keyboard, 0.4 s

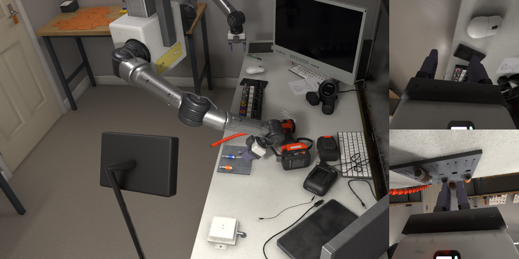R 94 1027 1088, -62 77 15, -22 1 -98, 15. L 134 921 1845, 0 100 0, 98 0 -19, 64. Base. Camera 1091, -7 62 78, 99 12 0

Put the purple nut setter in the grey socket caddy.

R> d1 r38 w48 i3 q6 l15 x15
